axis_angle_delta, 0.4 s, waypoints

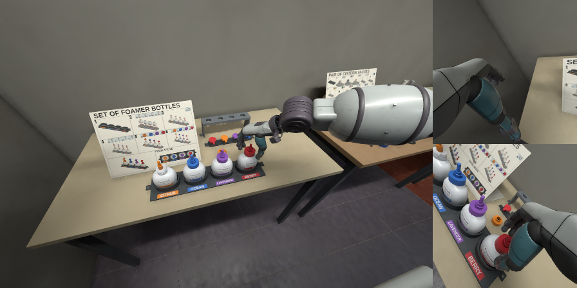R 602 -271 125, -1 -2 -100, 88 48 -1, 66, tips 22 15 153, 34 101 155, 9 101 154. L 604 461 402, -1 0 -100, -73 -68 1, 119, tips 21 14 152, 30 -130 154, 6 -130 154. Base. Head -14 44. Camera 215 -21 579, 70 -18 -69, -25 -97 0

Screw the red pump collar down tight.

right position: 0.2 0.0 0.0; rotation: 0.03 0.00 1.00 28.2; gripper: 6.6; thumb: 0.0 -0.1 0.0; index: 0.0 0.0 0.0; middle: 0.0 0.1 0.0
left position: 0.1 0.0 0.0; rotation: 0.84 0.55 0.06 0.1
base: 0.1 0.0 0.0
